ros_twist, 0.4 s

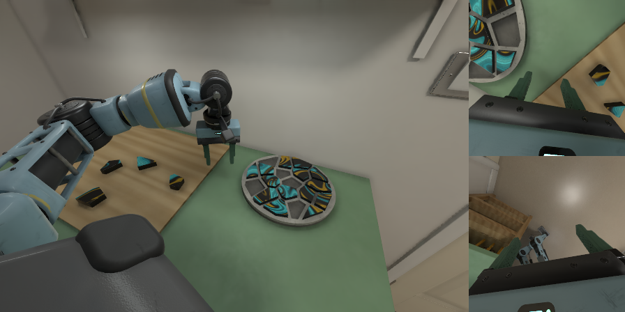R 307 -459 142, 0 1 -100, -50 -87 0, 110. L 497 357 84, 1 1 -100, -72 70 0, 58. Base. Head 40 38. Camera 205 56 423, 60 51 -61, 64 -77 0

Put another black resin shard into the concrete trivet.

right_twist: {linear: {x: 0.000, y: 0.000, z: 0.000}, angular: {x: 0.00, y: 0.00, z: 0.00}}
right_gripper: {position: 0.110}
left_twist: {linear: {x: -0.195, y: 0.163, z: -0.012}, angular: {x: 0.00, y: 0.00, z: 0.23}}
left_gripper: {position: 0.058}
cmd_vel: {linear: {x: 0.000, y: 0.000}, angular: {z: 0.000}}
head: {pan: 0.00, tilt: 0.00}
